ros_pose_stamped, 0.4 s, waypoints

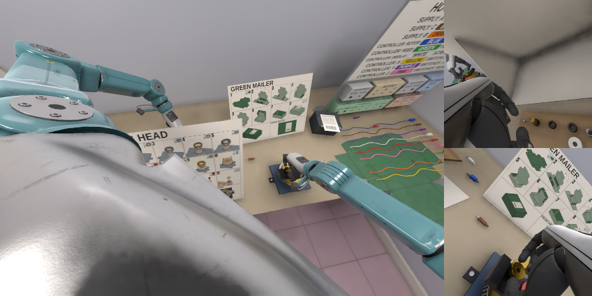R 446 -14 99, 0 -1 -100, 69 73 0, 17, tips 17 24 107, 17 69 108, 6 44 71. L 282 460 106, 0 0 -100, 4 100 0, 11, tips 17 -28 107, 18 -66 107, 6 -44 74. Base. Head 39 58. Camera 86 43 675, 41 33 -85, 63 -78 0
right_pose: {position: {x: 0.4464, y: -0.0137, z: 0.0990}, orientation: {x: 0.369, y: 0.929, z: -0.004, w: 0.003}}
right_gripper: {position: 0.0173}
right_thumb: {thumb_x: 0.0168, thumb_y: 0.0245, thumb_z: 0.1068}
right_index: {index_x: 0.0169, index_y: 0.0693, index_z: 0.1078}
right_middle: {middle_x: 0.0062, middle_y: 0.0442, middle_z: 0.0715}
left_pose: {position: {x: 0.2817, y: 0.4601, z: 0.1061}, orientation: {x: -0.021, y: -1.000, z: 0.002, w: 0.000}}
left_gripper: {position: 0.0115}
left_thumb: {thumb_x: 0.0170, thumb_y: -0.0283, thumb_z: 0.1066}
left_index: {index_x: 0.0176, index_y: -0.0658, index_z: 0.1075}
left_middle: {middle_x: 0.0064, middle_y: -0.0437, middle_z: 0.0744}
base: {forward: 0.0000, left: 0.0000, turn_left: 0.000}
head: {pan: 0.681, tilt: 1.017}

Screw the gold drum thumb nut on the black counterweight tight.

right_pose: {position: {x: 0.4501, y: -0.0133, z: 0.1004}, orientation: {x: 0.119, y: 0.993, z: -0.002, w: 0.001}}
right_gripper: {position: 0.0098}
right_thumb: {thumb_x: 0.0178, thumb_y: 0.0295, thumb_z: 0.1058}
right_index: {index_x: 0.0178, index_y: 0.0632, index_z: 0.1077}
right_middle: {middle_x: 0.0057, middle_y: 0.0438, middle_z: 0.0731}
left_pose: {position: {x: 0.2822, y: 0.4596, z: 0.1062}, orientation: {x: -0.018, y: -1.000, z: -0.002, w: 0.000}}
left_gripper: {position: 0.0116}
left_thumb: {thumb_x: 0.0171, thumb_y: -0.0282, thumb_z: 0.1066}
left_index: {index_x: 0.0174, index_y: -0.0653, index_z: 0.1073}
left_middle: {middle_x: 0.0065, middle_y: -0.0438, middle_z: 0.0742}
base: {forward: -0.0001, left: 0.0001, turn_left: 0.000}
